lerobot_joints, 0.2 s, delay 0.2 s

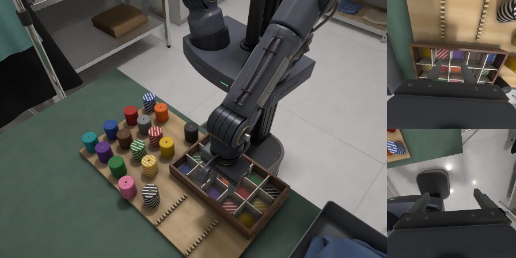R joints -10 -13 -13 121 -24 73 5, 281 -301 261, 0 0 -100, 0 -100 0, 110. L joints 11 35 -8 88 -18 53 -3, 497 362 110, -1 0 -100, 7 -100 0, 49. Torso joints 502. Base. Camera 806 611 780, -43 -49 -76, -75 66 -1
{"right_j1.pos": -10.1, "right_j2.pos": -13.3, "right_j3.pos": -12.7, "right_j4.pos": 121.0, "right_j5.pos": -24.1, "right_j6.pos": 72.7, "right_j7.pos": 5.1, "right_grip.pos": 100, "left_j1.pos": 10.7, "left_j2.pos": 34.7, "left_j3.pos": -8.5, "left_j4.pos": 87.7, "left_j5.pos": -18.2, "left_j6.pos": 53.3, "left_j7.pos": -2.8, "left_grip.pos": 44, "t1.pos": 502.1, "forward.pos": 0.0, "left.pos": 0.0, "turn_left.pos": 0.0}

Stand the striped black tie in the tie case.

{"right_j1.pos": -10.1, "right_j2.pos": -13.4, "right_j3.pos": -12.7, "right_j4.pos": 121.1, "right_j5.pos": -24.1, "right_j6.pos": 72.7, "right_j7.pos": 5.1, "right_grip.pos": 100, "left_j1.pos": 3.8, "left_j2.pos": 45.2, "left_j3.pos": -6.6, "left_j4.pos": 73.4, "left_j5.pos": -17.8, "left_j6.pos": 59.8, "left_j7.pos": 4.6, "left_grip.pos": 52, "t1.pos": 502.4, "forward.pos": -0.1, "left.pos": 0.0, "turn_left.pos": 0.0}
